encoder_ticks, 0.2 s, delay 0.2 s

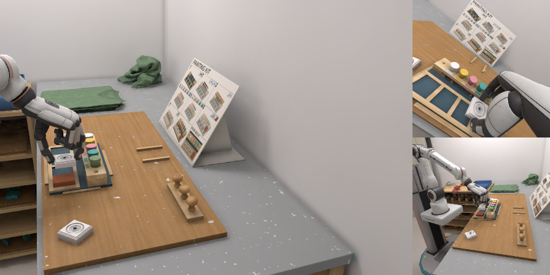R joints -2 -17 139 10 27 -33, 488 62 888, 0 -1 -100, 97 24 0, 31, tips 21 33 177, 22 106 178, 9 64 90, -15 60 80, -31 60 73. Torso joints 391. Base. Camera 733 -1030 1416, 14 91 -40, 99 -14 4
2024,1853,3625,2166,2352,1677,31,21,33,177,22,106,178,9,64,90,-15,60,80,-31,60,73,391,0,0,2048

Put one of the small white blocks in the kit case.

1841,1844,3658,1884,2310,2122,15,22,43,175,23,96,177,9,63,90,-14,60,80,-30,59,73,391,0,0,2048
